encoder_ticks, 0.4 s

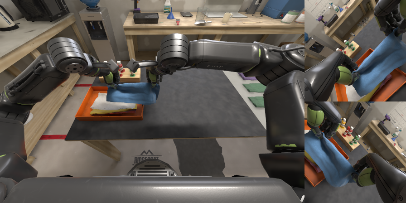R joints 99 27 -84 117 -113 83 -108, 437 2 178, 1 1 -100, 94 34 1, 0, tips 16 44 122, 22 55 126, 4 54 124, -13 50 122, -27 52 110. L joints 70 49 -49 127 62 -96 52, 440 171 170, 1 -1 -100, -98 21 -1, 0, tips 16 -41 123, 22 -55 126, 4 -52 125, -13 -47 122, -28 -50 109. Torso joints 354. Base. Head 0 52. Camera 97 3 495, 61 0 -79, 0 -100 0
3178,2351,1095,3379,757,2991,824,0,16,44,122,22,55,126,4,54,124,-13,50,122,-27,52,110,2840,2611,1487,3497,2750,951,2641,0,16,-41,123,22,-55,126,4,-52,125,-13,-47,122,-28,-50,109,354,0,0,2048,2048,2640

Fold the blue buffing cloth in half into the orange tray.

3177,2356,1096,3382,758,2990,823,0,17,54,118,21,46,122,4,53,123,-13,51,122,-27,52,110,2843,2607,1485,3497,2749,948,2642,0,17,-54,118,20,-44,122,4,-48,123,-13,-47,122,-28,-51,109,354,-1,83,2048,2049,2640
